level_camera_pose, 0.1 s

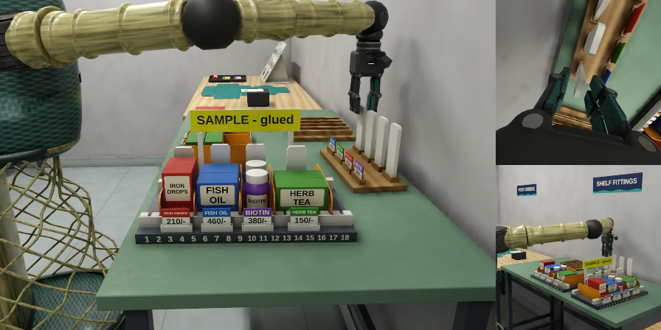R 322 231 1147, 0 100 0, -99 0 -11, 36. Base. Camera 384, 0 33 94, 100 1 0
R580558537500600500401500489036 B500500500

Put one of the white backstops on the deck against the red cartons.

R580558537501600500401501490036
